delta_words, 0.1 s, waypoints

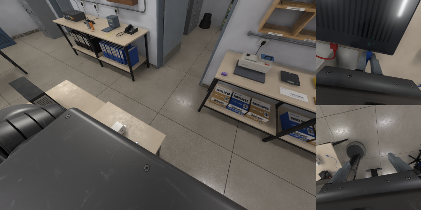R 537 150 -17, 0 100 0, 88 0 -48, 110. L -429 771 7, 0 100 0, 53 0 85, 14. Base. Head 29 54. Camera 826, 0 81 58, 100 0 0

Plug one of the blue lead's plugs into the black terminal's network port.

R right 0 L left 19 up 1 away 11 tipaway 0 close 7 B500500500 E497500
